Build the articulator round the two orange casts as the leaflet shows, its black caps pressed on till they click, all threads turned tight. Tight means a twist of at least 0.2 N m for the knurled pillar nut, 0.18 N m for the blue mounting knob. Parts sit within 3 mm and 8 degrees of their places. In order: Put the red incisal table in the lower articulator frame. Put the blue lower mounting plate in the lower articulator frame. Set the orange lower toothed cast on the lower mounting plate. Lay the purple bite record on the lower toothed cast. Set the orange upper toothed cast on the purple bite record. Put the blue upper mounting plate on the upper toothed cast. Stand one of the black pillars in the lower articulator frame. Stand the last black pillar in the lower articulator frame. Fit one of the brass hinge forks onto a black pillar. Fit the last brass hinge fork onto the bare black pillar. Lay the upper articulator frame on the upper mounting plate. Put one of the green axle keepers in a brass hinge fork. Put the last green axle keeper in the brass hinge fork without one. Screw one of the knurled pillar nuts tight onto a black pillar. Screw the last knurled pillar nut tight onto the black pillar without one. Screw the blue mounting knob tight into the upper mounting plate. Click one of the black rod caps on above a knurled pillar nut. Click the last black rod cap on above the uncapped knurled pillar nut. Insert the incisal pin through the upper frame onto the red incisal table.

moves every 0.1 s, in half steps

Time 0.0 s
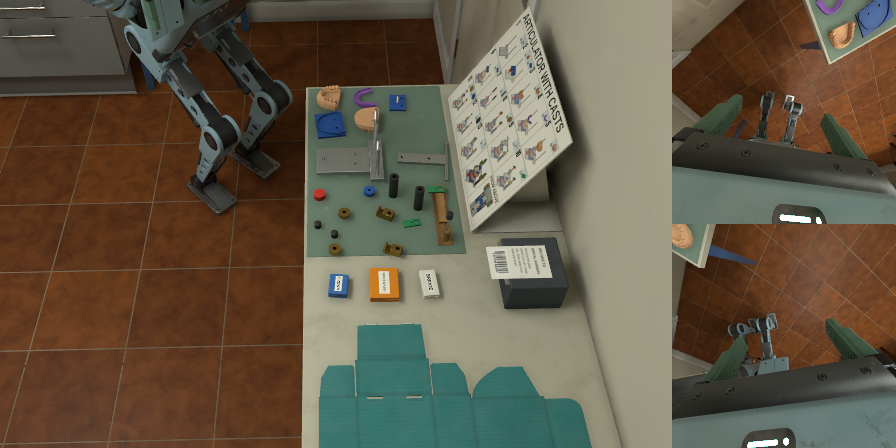C552 R408739581500600500433500426110e338712593 L487741635499600500433499426110e512722699

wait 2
R500502500 L500502500
Re496490498 Le504494502
Re493484497 Le506488506
R500502500e493480497 Le506486506
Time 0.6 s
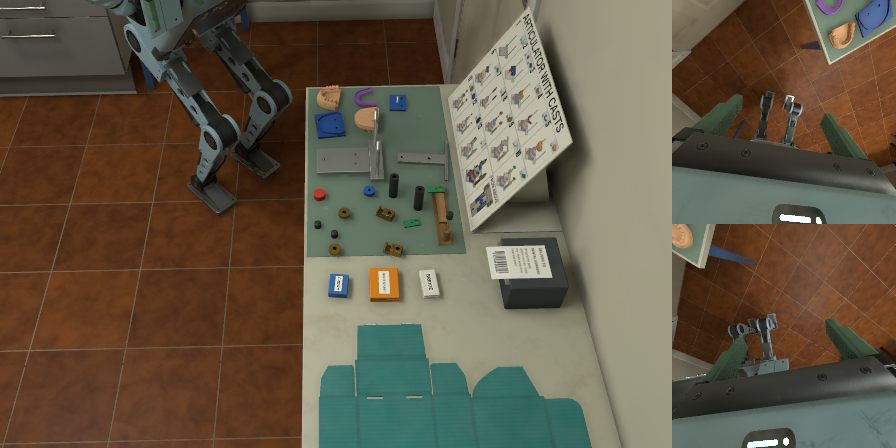C552 R408739581500600499433500426110e337710593 L487741635499600500433499426110e512720700

Re492480495 L502504499e506486506
Re492478495 Le507482507
Re492474495 Le507480507
Re492472495 Le509480506
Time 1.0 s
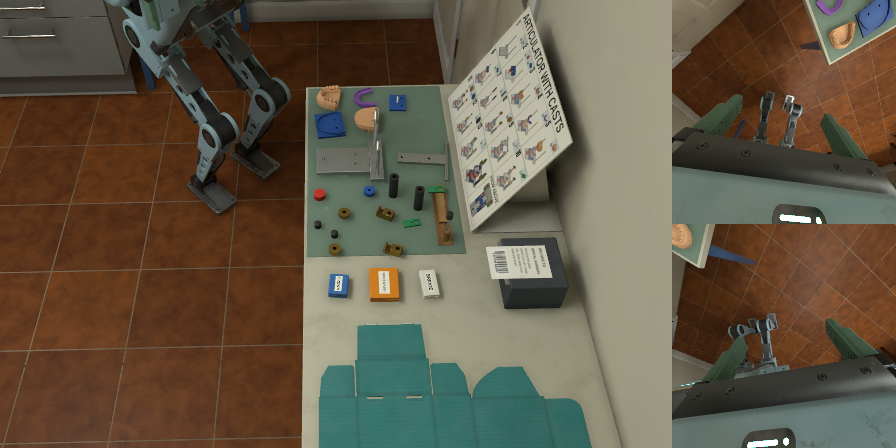C552 R408740581500600500433500426110e335705592 L487741635499600500433499426110e514717701

Re491470494 Le507478507
Re491470494 Le507478507
Re492470495 Le507478507
Re494472494 L500500500e506478506
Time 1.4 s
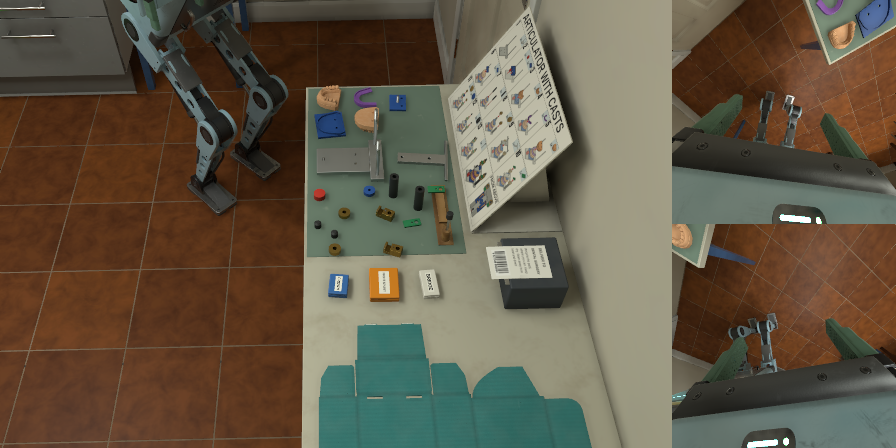C552 R408740581500600500433500426110e334698591 L487741635499600500433499426110e515712703

Re494472494 Le506478506
R497500499e494472494 Le506478506
Re494472494 Le506478506
Re497472495 L500500500e505478504
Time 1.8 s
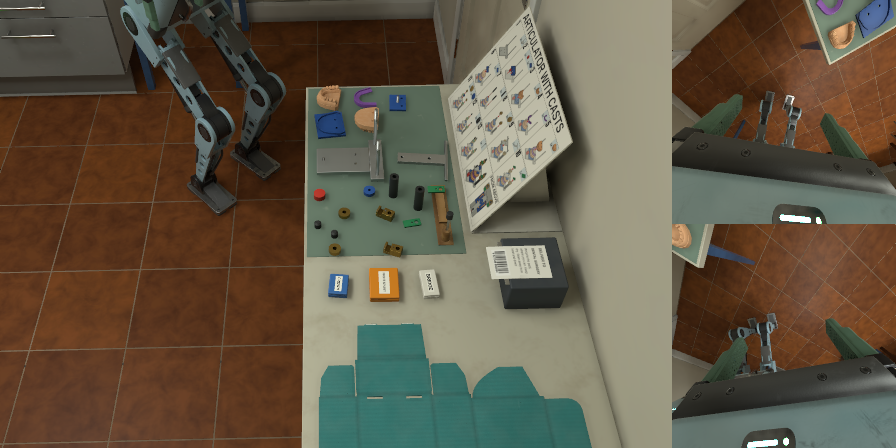C552 R408740581500600500433500426110e332692590 L487741635499600500433499426110e517707704

Re500474496 Le502480503
Re500480496 L500498500e502484503
Re501484497 Le502488503
R500498500e499488498 Le501490502
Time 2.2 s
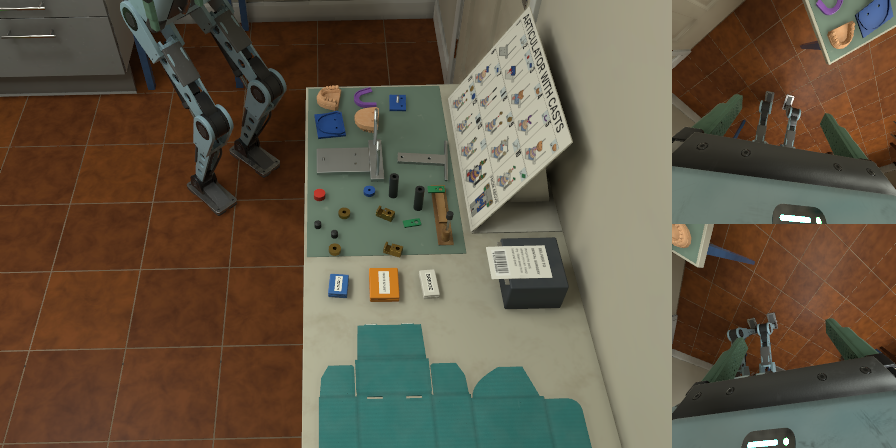C552 R408740581500600500433500426110e332687589 L487741635499600500433499426110e517703705

R500496500e500490500
hold
hold
hold
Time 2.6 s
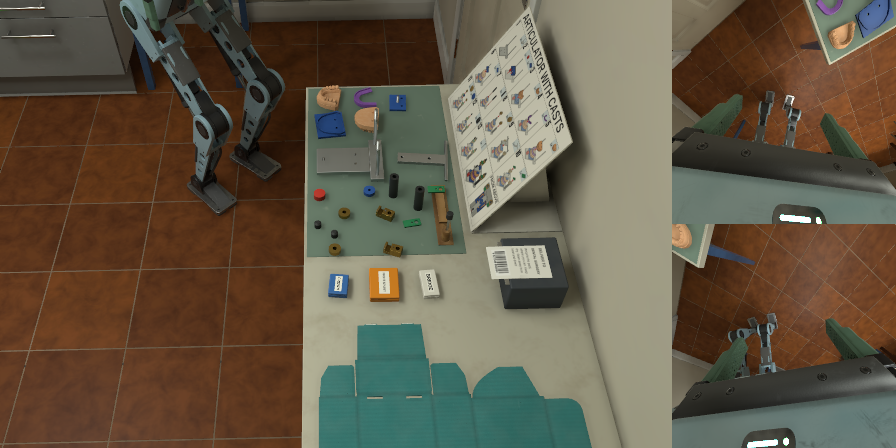C552 R408739581500600500433500426110e332686589 L487741635499600500433499426110e517702705

hold
B501498501
B501497502
B502495502
B502493503
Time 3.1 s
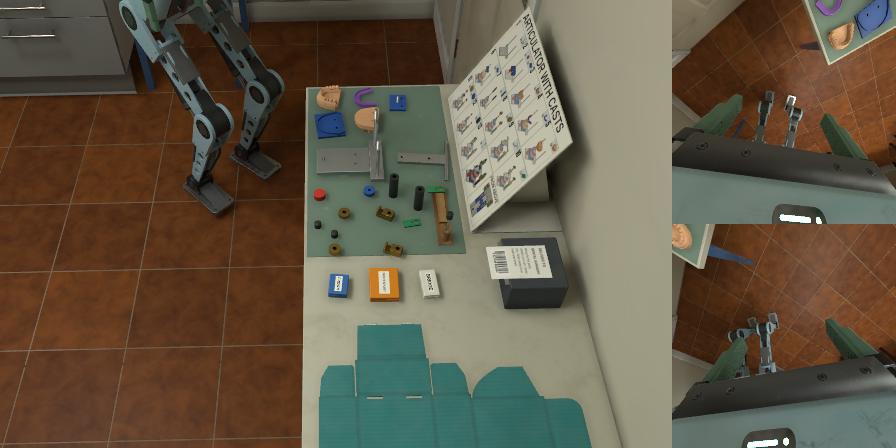C552 R408739580500600500433500425110e332686588 L487741635499600500434499425110e517702704

B503492504
B504491505
B504489505
B505487506
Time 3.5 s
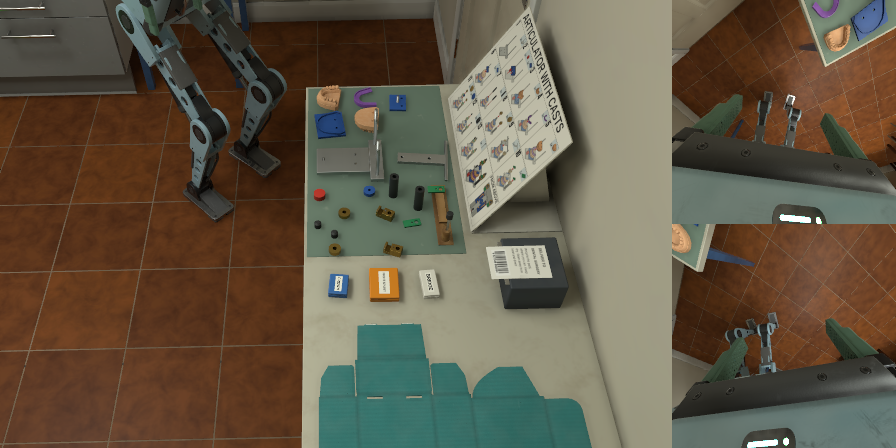C552 R409739576500600500434500424110e332686583 L486741632499600500435499424110e515702702

B505485507
B506484508
B507483509
B507481509
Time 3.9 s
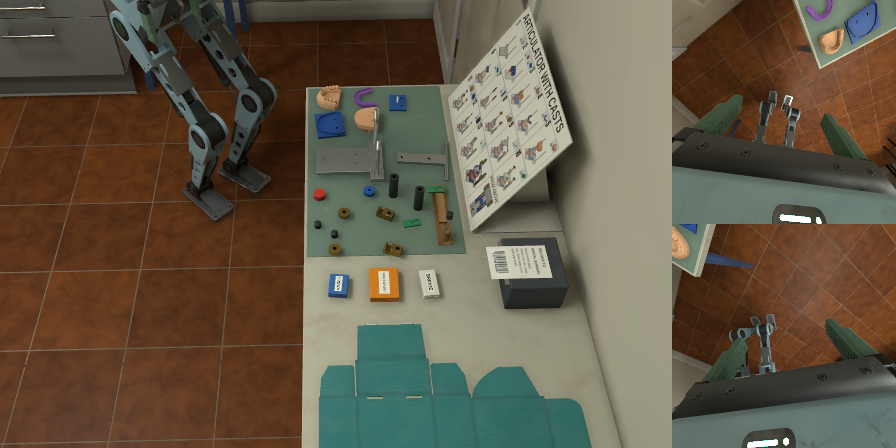C552 R409739569500600500436500423110e332686574 L485741627499600500436499423110e513702698

B507480510
B508479511
B509477511
B509476511
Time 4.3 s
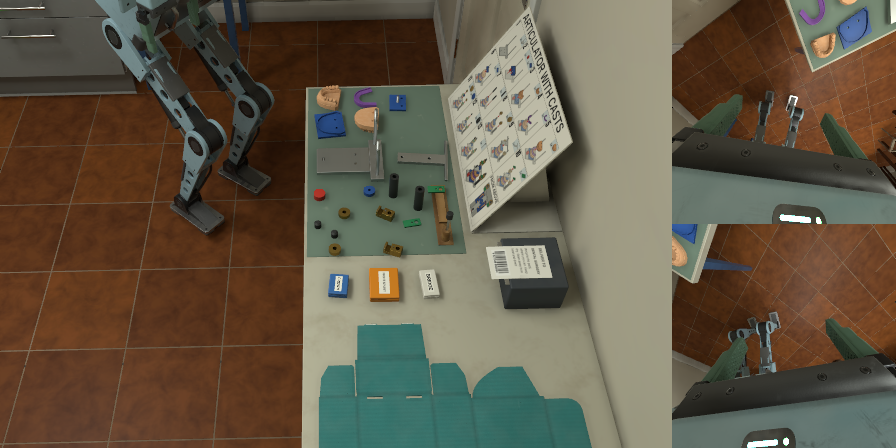C552 R409739562500600500438500421110e333686563 L484741622499600500439499421110e509702692

B510474512
B510473513
B511472514
B511471515
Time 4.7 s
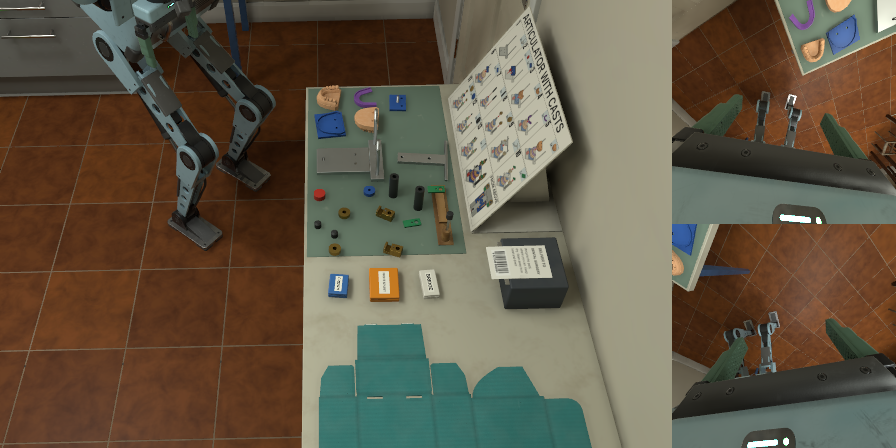C552 R411739550500600500442500419110e334686549 L483741613499600500442499418110e505702685

B512470515
B512469515
B512468516
B512467516
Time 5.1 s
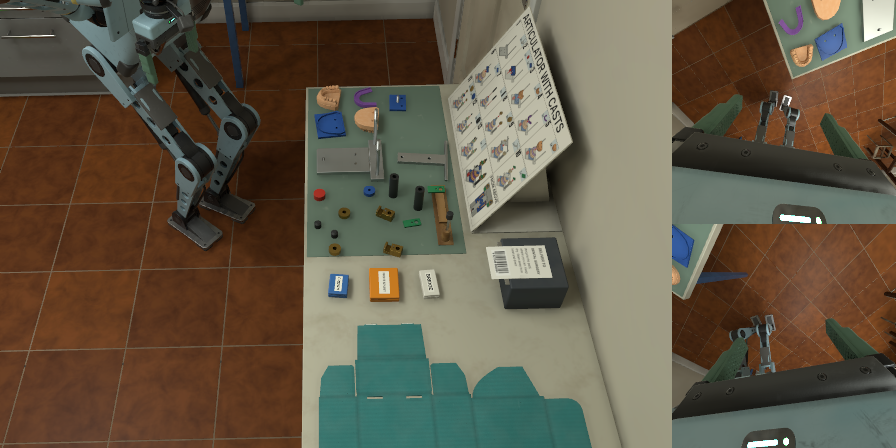C552 R413739538500600500445500416110e336686533 L482741604499600499445499416110e501702677

B513466517
B514465517
B514464518
B514463518
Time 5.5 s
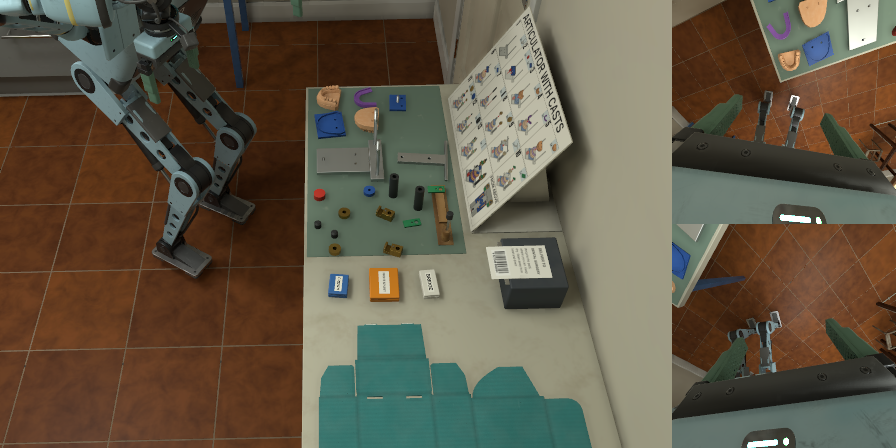C552 R416739525500600500450500414110e340686515 L481741594499600499450499413110e496702667

B514463518
B515463518
B515462519
B515461519
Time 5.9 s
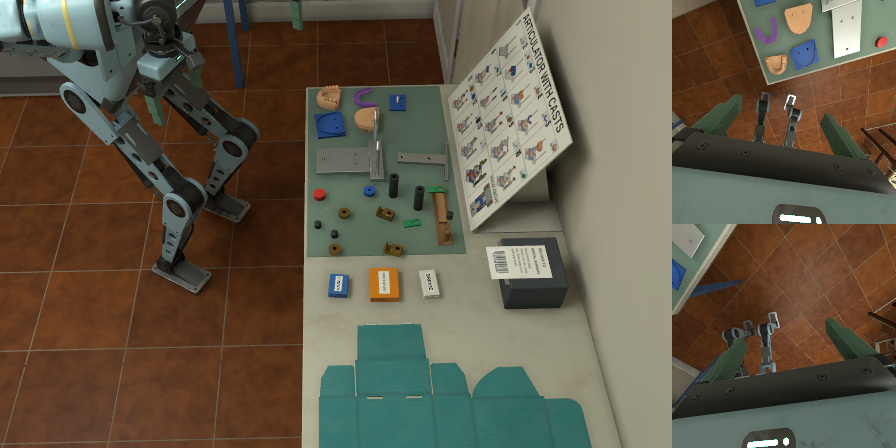C552 R420739508500600500455500411110e344686495 L481741581499600499456499410110e492702656

B515460519
B515460520
B516460520
B516460520
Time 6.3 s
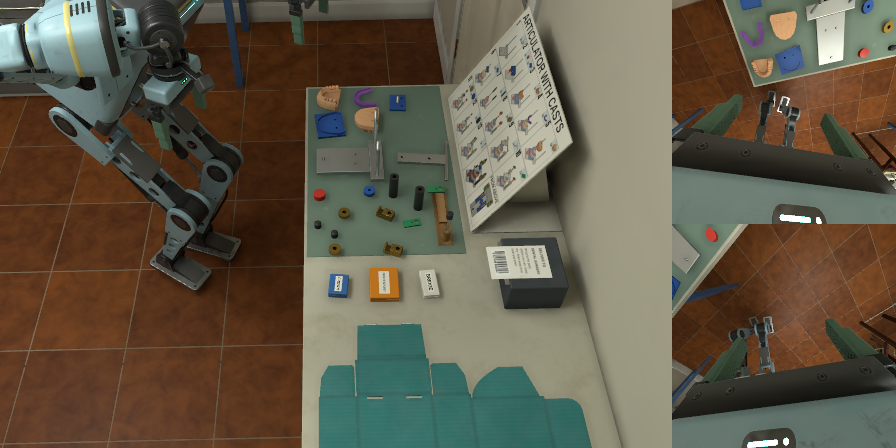C552 R425739492500600500461500408110e351686475 L482741569499600499461499408110e488702645

B516460520
B515460520
B515459520
B516459520
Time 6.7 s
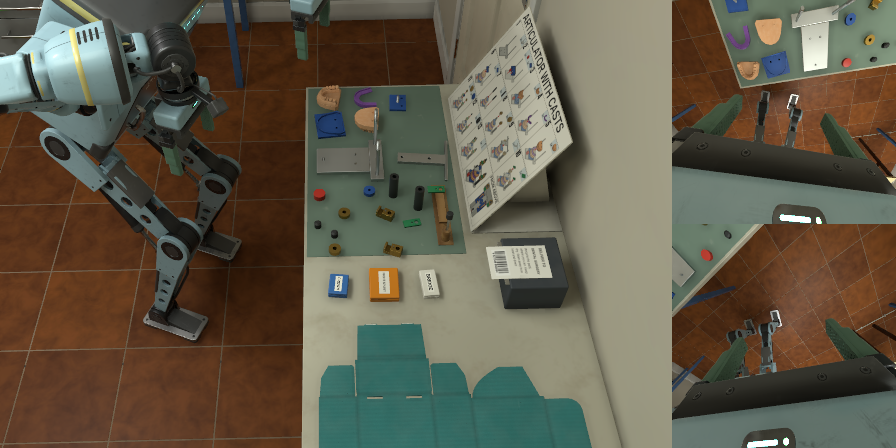C552 R431739478500600500466500406110e358686455 L483741558499600499466499406110e485702633

B516460520
B516460520
B516460519
B515460519
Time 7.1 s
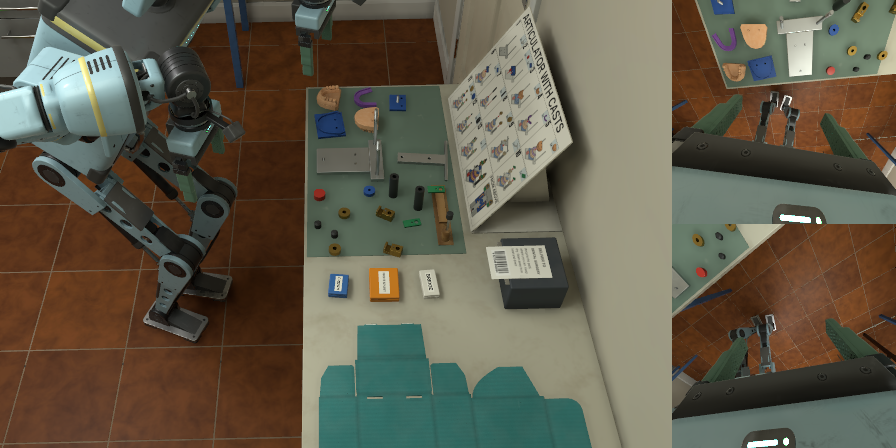C552 R439739461500600500472500404110e367686435 L486741545499600499472499404110e483702620

B515460520
B515461520
B515461519
B515462518
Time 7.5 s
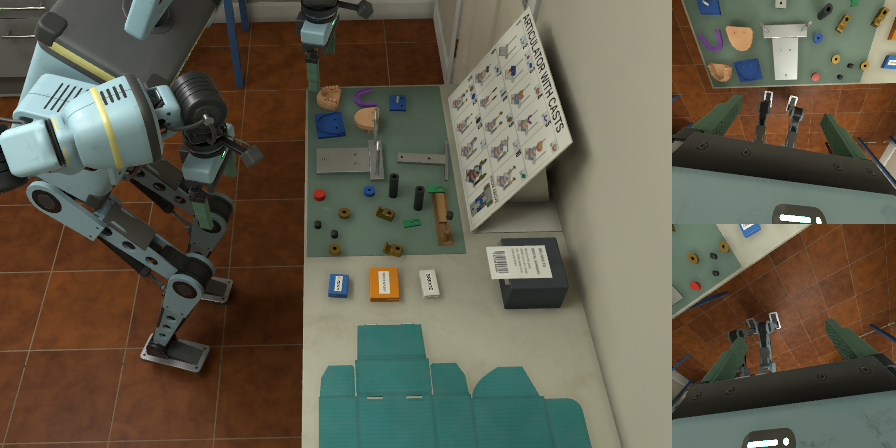C552 R447739447500600500478500402110e376686417 L489741533500600499478499402110e481702608

B515462518
B514463518
B514464518
B514464518
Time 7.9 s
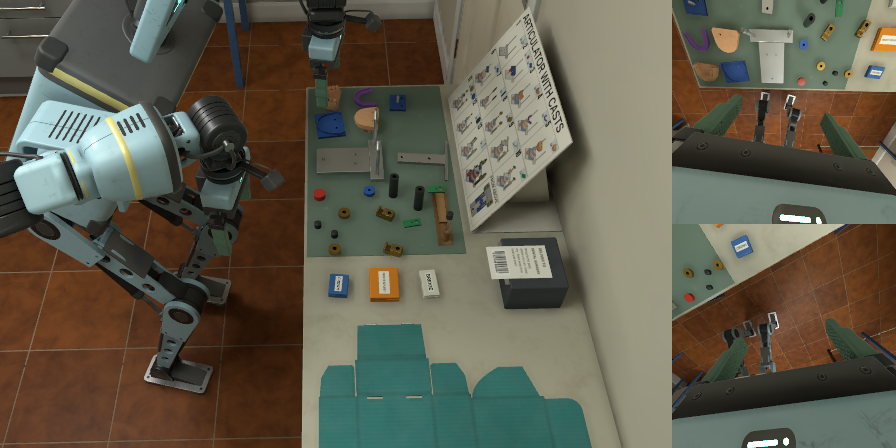C552 R455739434500600500484500401110e386686400 L492741522500600499484499401110e481702597

B513465517
B513466517
B513467516
B513468516
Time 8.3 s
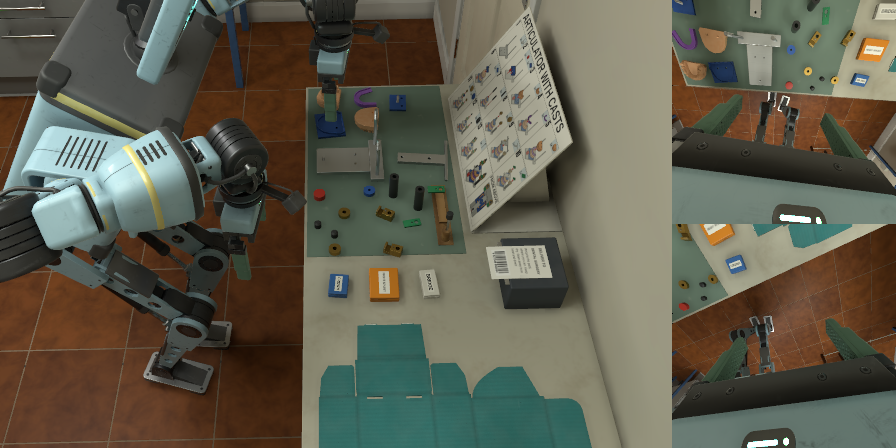C552 R463739422500600500489500401110e396686385 L496741512500600499489499401110e480702586

B512469515
B511470515
R498500501 B511471514
B511472514
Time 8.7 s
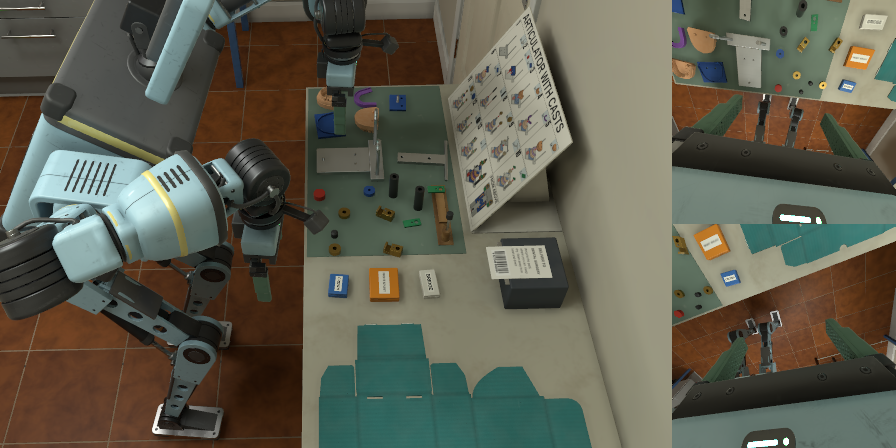C552 R471739412500600500493500400110e406686372 L499741504500600499493499400110e481702577

B510473513
B509475513
B509476512
B509477511
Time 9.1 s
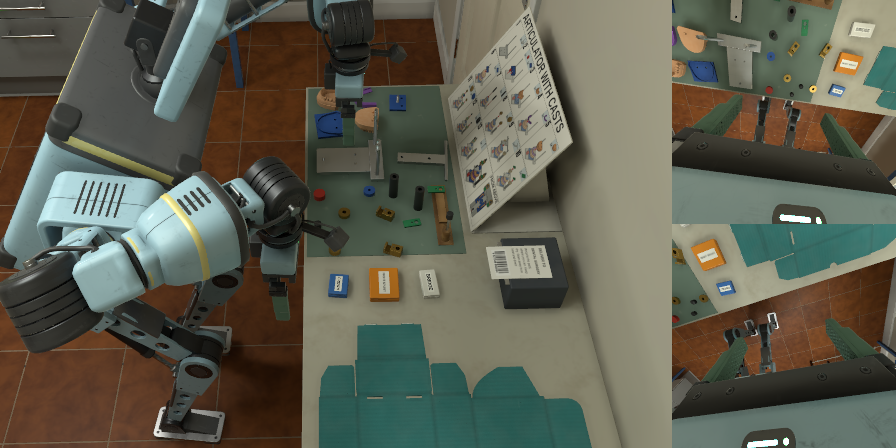C552 R478739404500600500497500400110e414686361 L503741497500600499497499400110e481702569

B508479510
B508480510
B507481509
B506483508
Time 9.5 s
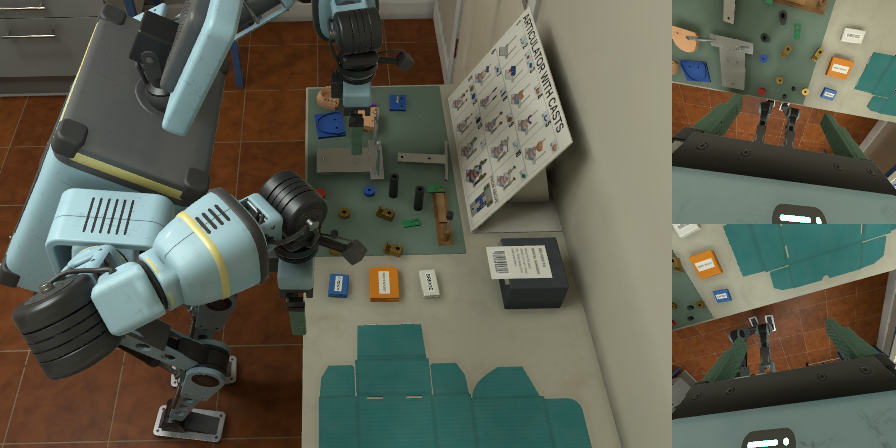C552 R484739398500600500500500400110e422686353 L506741491500600499500499400110e482702563

B506485508
B505486507
B505487506
B504489505
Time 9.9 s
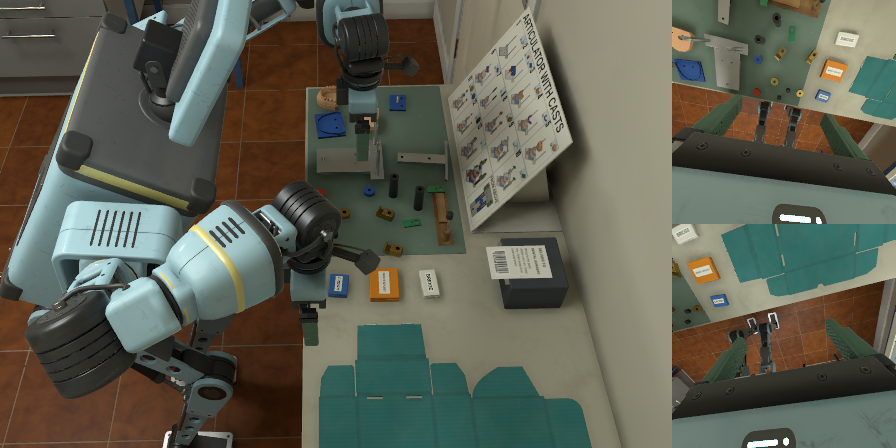C552 R488739394500600500502500400110e427686347 L508741487500600499502499400110e482702559

B504491505
B503492504
B502493503
B501495502
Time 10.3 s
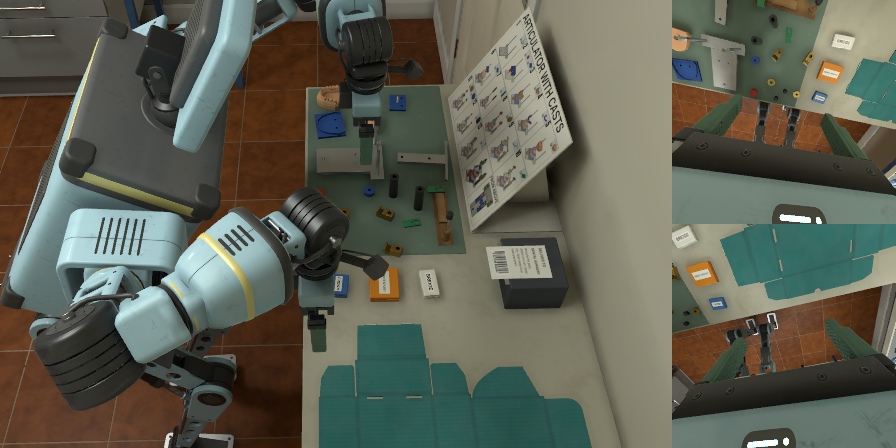C552 R490739392500600500503500400110e430686344 L509741486500600499504499400110e483702556

B501497502
hold
hold
hold
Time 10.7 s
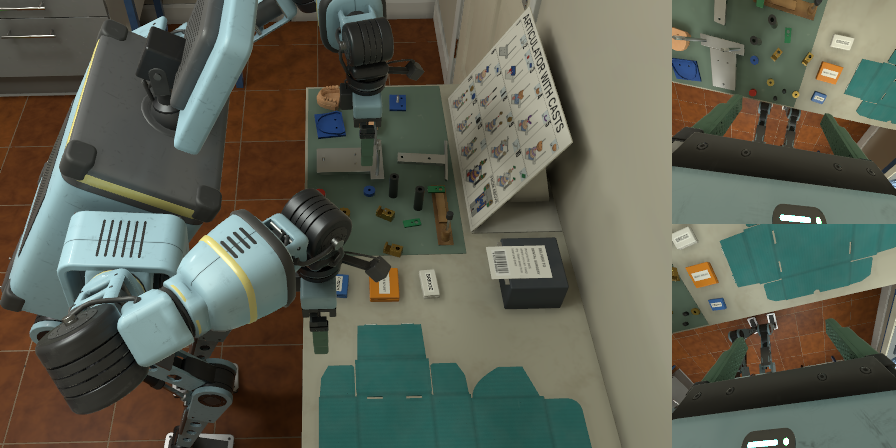C552 R491739391500600500504500400110e430686344 L509741485500600499504499400110e483702556

hold
hold
hold
L491520508500486500500
L481544519500470500460
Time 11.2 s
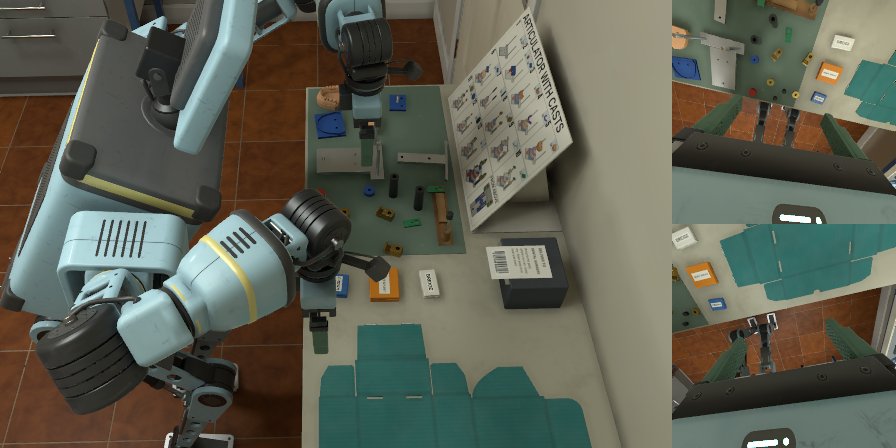C552 R491739391500600500504500400110e430686344 L509741485500600499505499400110e483703557

L468572532500450500460
L459592540500434500460
L455604545500428500460e484524557
L452610547500424500462e483528556
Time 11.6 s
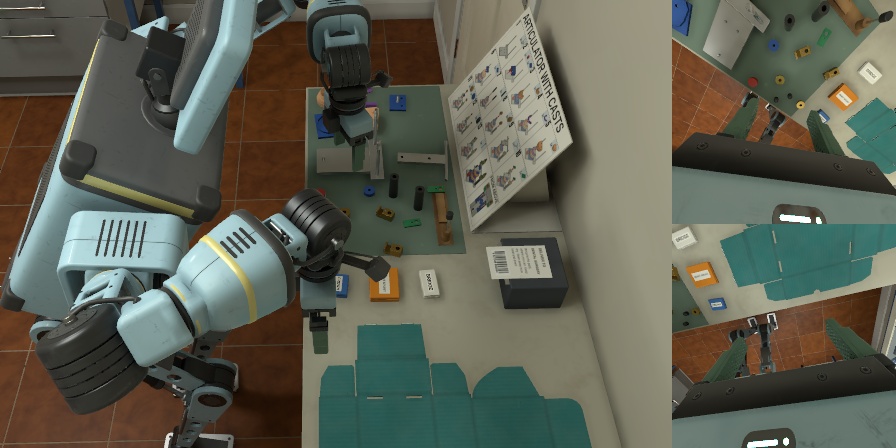C552 R491739391500600500504500400110e430686344 L500762494500600500551500414061e480708568

L451610545500422500500e484530550
L452608544500424500500
L456604542500428500500
L459598540500436500500
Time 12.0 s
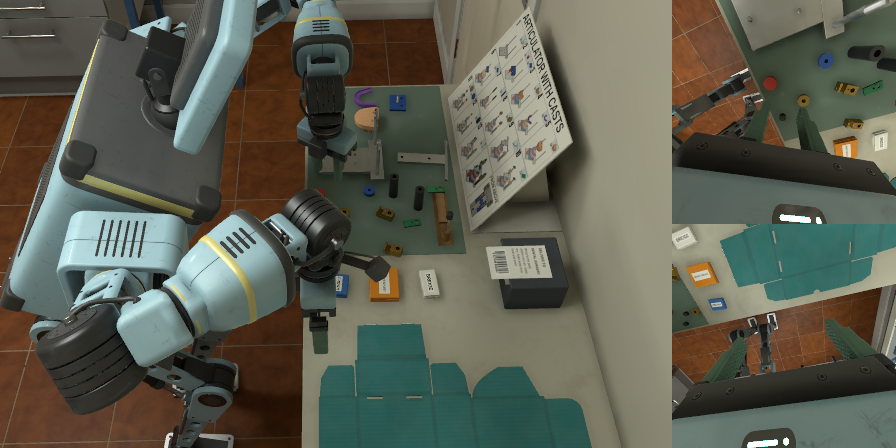C552 R491739391500600500504500400110e430686344 L490786503500600500589500455038e477716578

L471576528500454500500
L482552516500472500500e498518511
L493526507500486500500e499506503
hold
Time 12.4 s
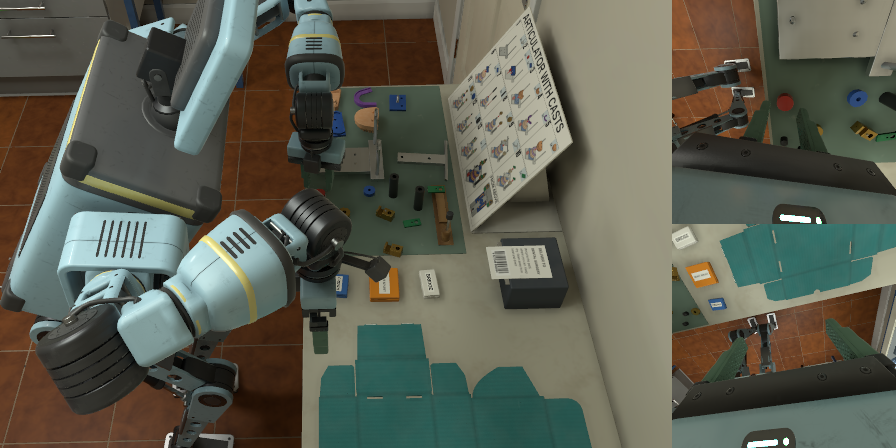C552 R491739391500600500504500400110e430686344 L485798508500600500598500479038e477721582

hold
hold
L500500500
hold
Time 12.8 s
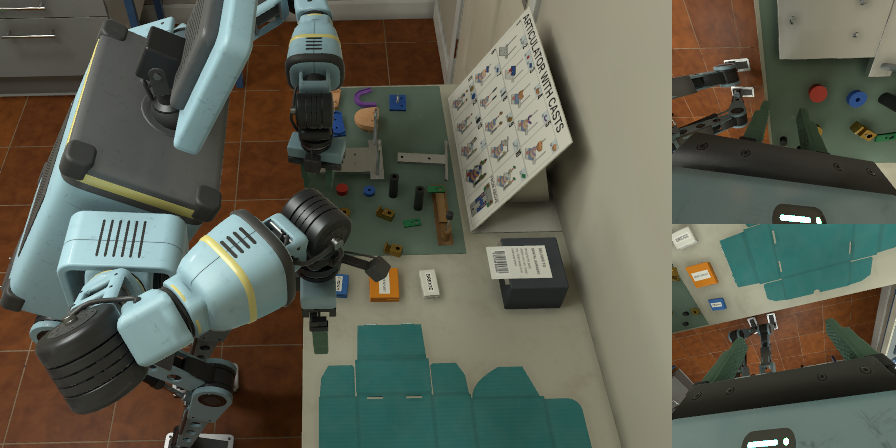C552 R491739391500600500504500400110e430686344 L485798508500600500598500479038e477721582

hold
L503484501
L506470501500498500500
L516472506500490500500
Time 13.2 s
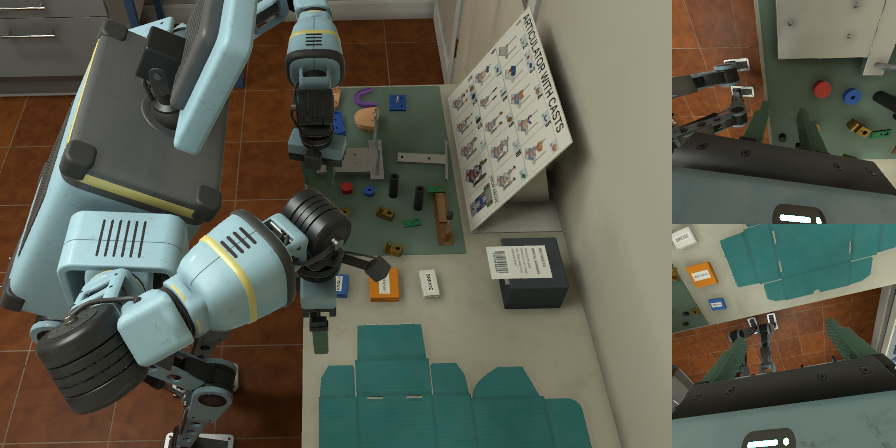C552 R491739391500600500504500400110e430686344 L486795508500600500598500479038e476720582

L528484511500482500500
L545502514500474500500
L552518514500470500500
L539528513500476500500
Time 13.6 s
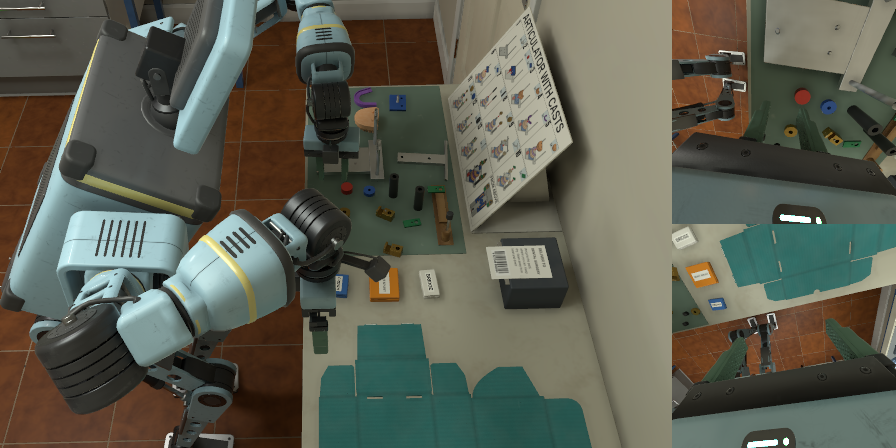C552 R491739391500600500504500400110e430686344 L493794510500600500600500494038e475721583

L524528508500486500500
L509516504
L503506501
hold
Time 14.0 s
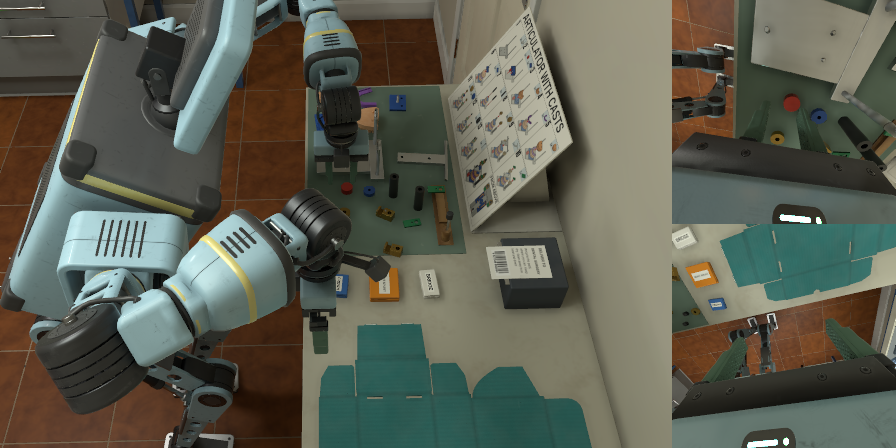C552 R491739391500600500504500400110e430686344 L498798512499600500600501504038e476723583

hold
L506506501
L511516502502500499500e503500498
L514526503e507508493
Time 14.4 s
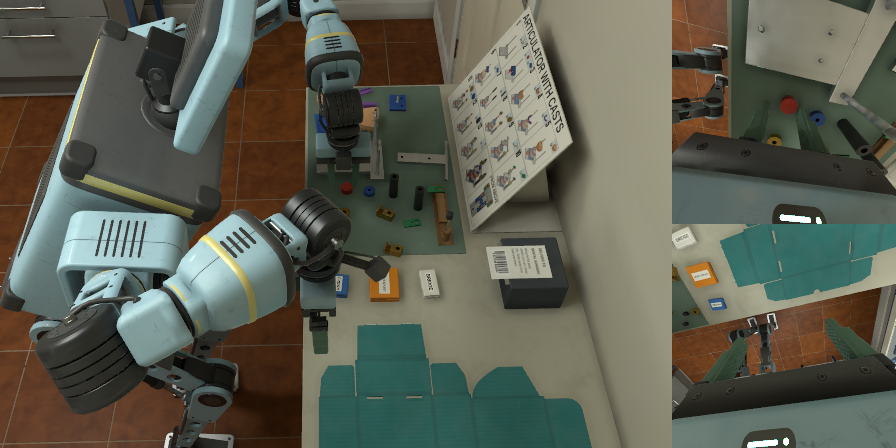C552 R491739391500600500504500400110e430686344 L499800512500600500600500503038e476724583

L511530502e507512493
L507528503
L503522501499500498483
L500512500
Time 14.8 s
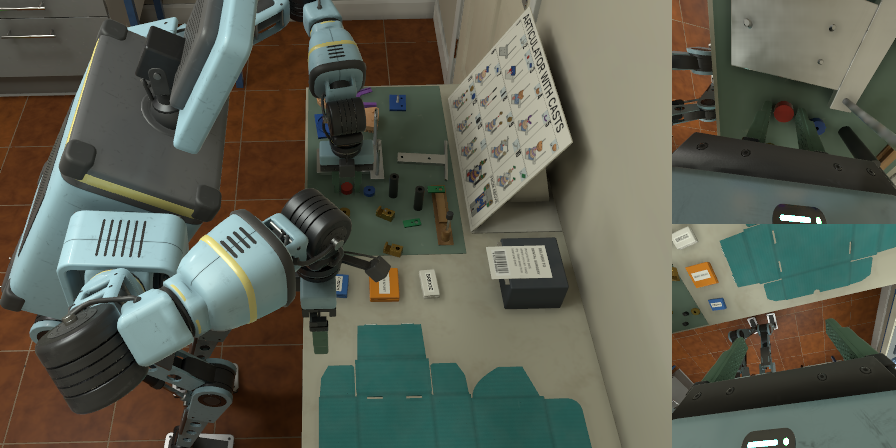C552 R491739391500600500504500400110e430686344 L500806512501600500600499503027e478726582

hold
L500500500500500500492
hold
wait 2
L500484500
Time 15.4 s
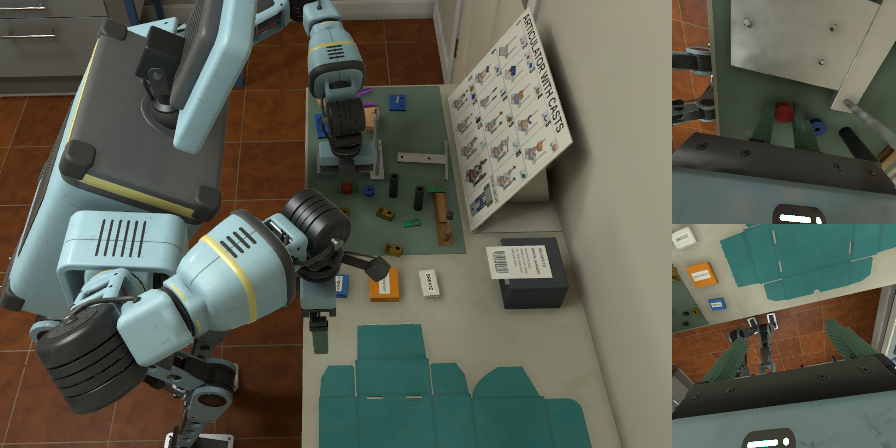C552 R491739391500600500504500400110e430686344 L500806512501600500600499503025e478726582

L498468501
L495452508
L491448515
L482456528
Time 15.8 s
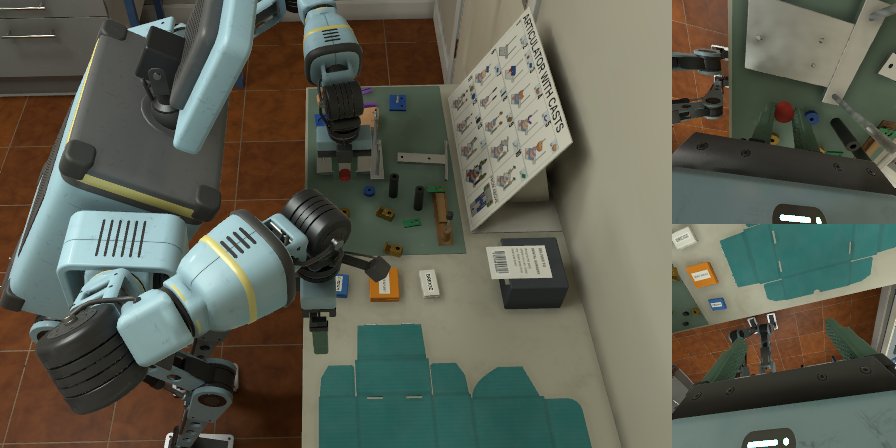C552 R491739391500600500504500400110e430686344 L499796515501600500600499503025e475722585

L472472542500500500490
L463490554e449498551
L457506563e441506556
L462516560e446516549
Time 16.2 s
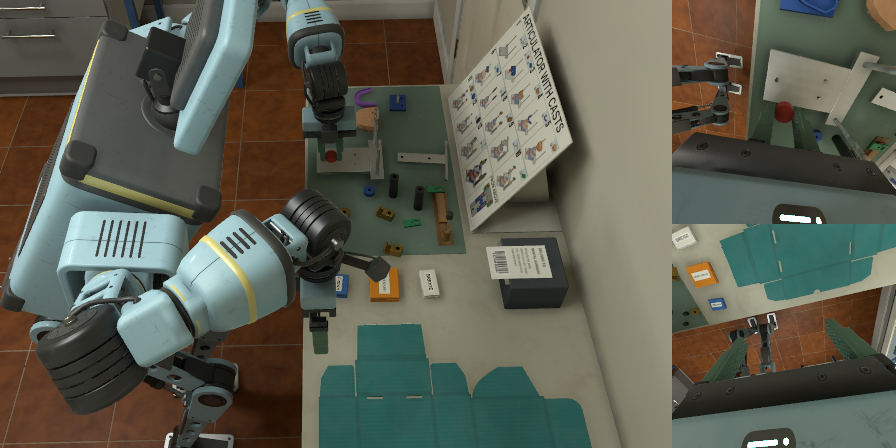C552 R491739391500600500504500400110e430686344 L491795527501600500600499503025e464722596

L467520549501500502500e455520538
L479520530e472510523
L490518514e488506510
Le498508504
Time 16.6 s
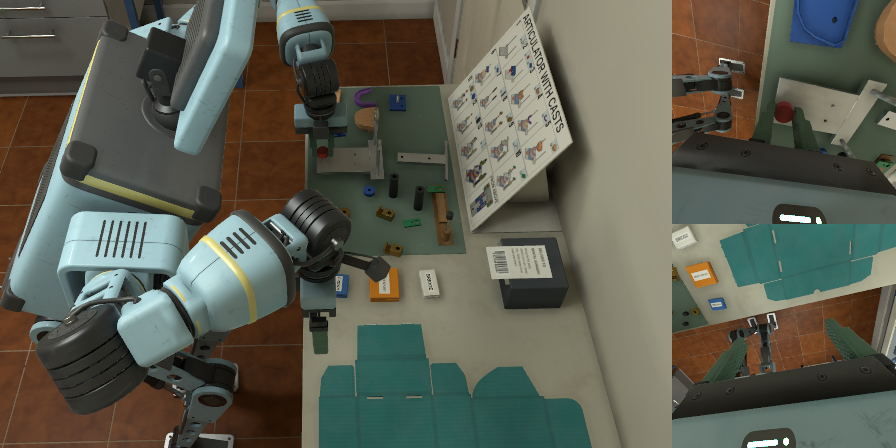C552 R491739391500600500504500400110e430687344 L487798533501600500600499503025e457725601

L500502500
hold
hold
hold
L502502499
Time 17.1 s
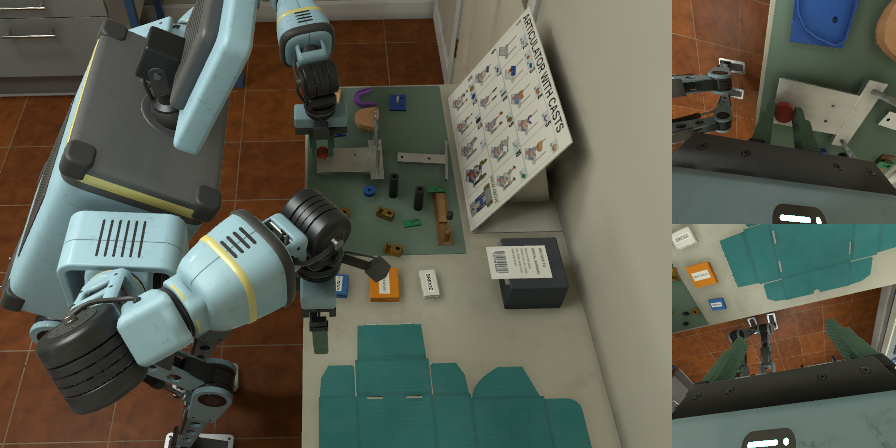C552 R491739391500600500504500400110e430686344 L487799533501600500600499503025e457726602

L503506498
L502508496
L501508497
L499510503499500498500
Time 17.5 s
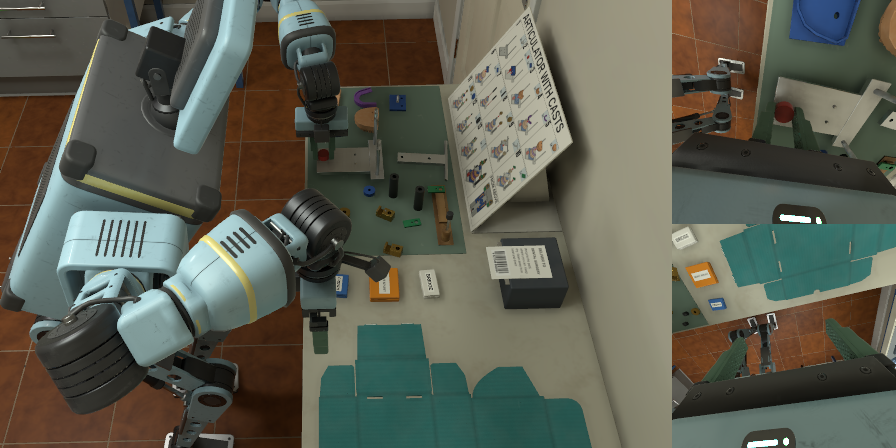C552 R491739391500600500504500400110e430686344 L487800532501600500600499503025e458726601

L499510503
L498510501
L500510500
L500510500
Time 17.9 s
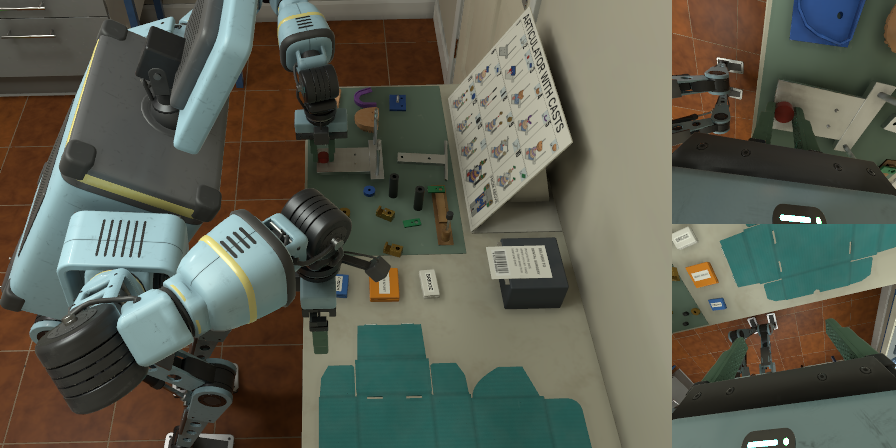C552 R491739391500600500504500400110e430686344 L487803533501600500600499503025e458727601

L500508500
L500506500
L500500500
hold
hold
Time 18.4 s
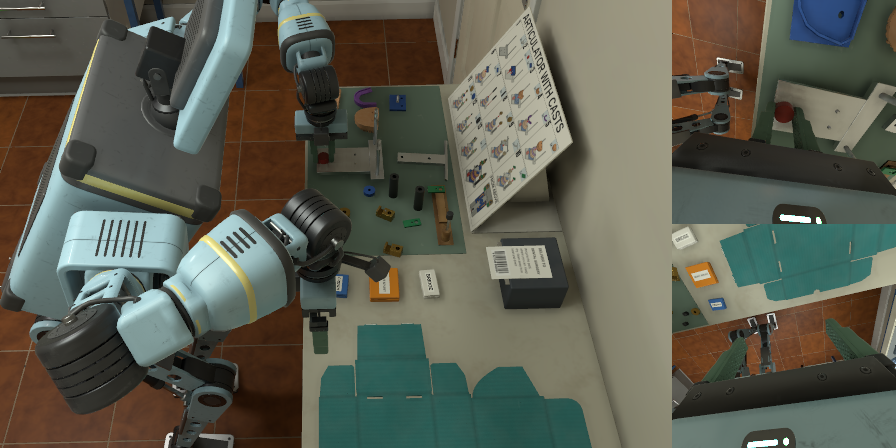C552 R491739391500600500504500400110e430686344 L487803533501600500600499503025e458728601

hold
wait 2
L500500500500500500510
L500500500500500500508
hold
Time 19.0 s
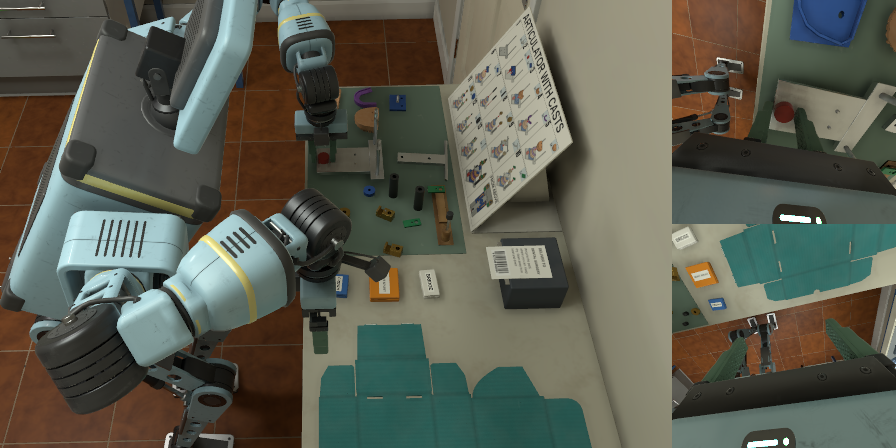C552 R491739391500600500504500400110e430686344 L487803533501600500600499503031e458728601

hold
L501494502500502500500
L502478506500508500500
L502468515501520502540
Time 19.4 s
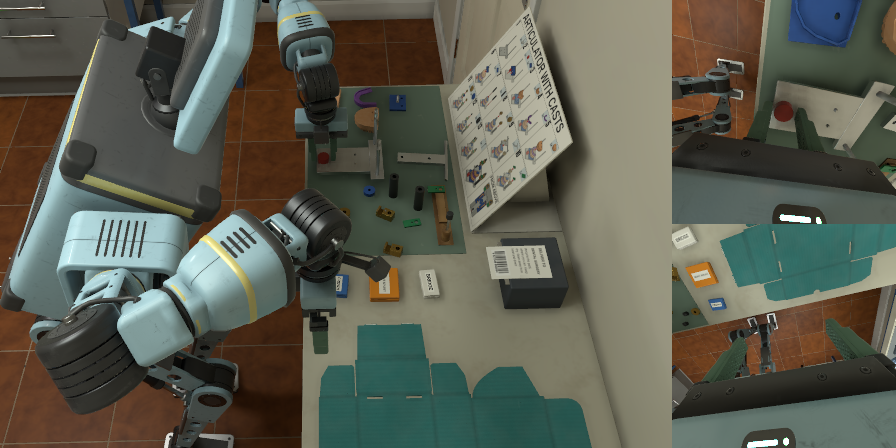C552 R491739391500600500504500400110e430686344 L487801533501600500600499501033e457727602

L502470529501538502540
L503480543500554500540
L504488552500566500536
L504492554501574502500e456506521
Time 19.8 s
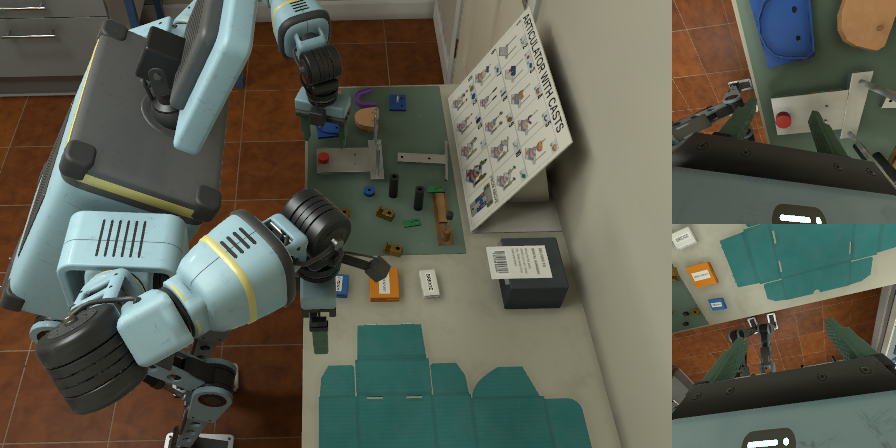C552 R491739391500600500504500400110e430686344 L488796542501600500593499463080e448728607

L505496553501576502500e458508520
L507498555501576502500e458514520
L506502558501574502500e459512517
L505504556501574502500
